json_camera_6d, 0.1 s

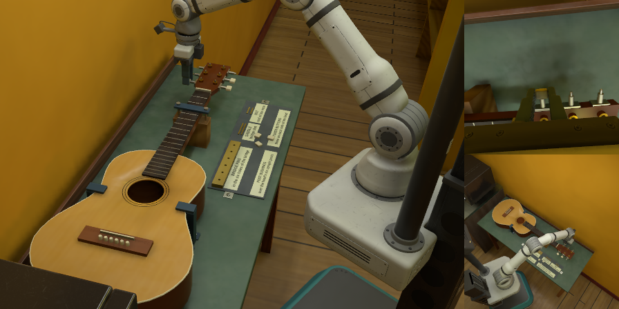R -132 -227 1651, -5 79 61, 25 -58 78, 20. Base. Camera 940, 5 -79 -61
{"arm": {"position": [-0.132, -0.227, 1.651], "rotation": [-0.967, -0.188, 0.173, 0.251, -0.578, 0.776], "gripper": 0.020}, "base": [0.000, 0.000, 0.000]}

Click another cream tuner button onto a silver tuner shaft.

{"arm": {"position": [-0.134, -0.227, 1.651], "rotation": [-0.967, -0.188, 0.169, 0.248, -0.581, 0.775], "gripper": 0.034}, "base": [0.000, 0.000, 0.000]}
